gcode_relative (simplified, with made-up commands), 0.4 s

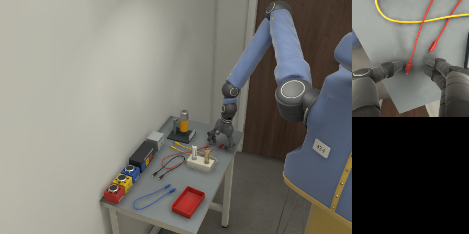R -18 -706 18, 3 -17 -99, 20 -97 17, 54, tips 0 -31 167, 15 46 177, -15 45 177. Base. Camera 1133 431 1243, -50 -67 -54, -79 61 -2

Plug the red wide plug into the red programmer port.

G91 G1 X0.2 Y-1.0 Z16.2 A0.2 B0.2 C-1.0 S98.0
M100 (thumb) 0.0 -11.2 0.9
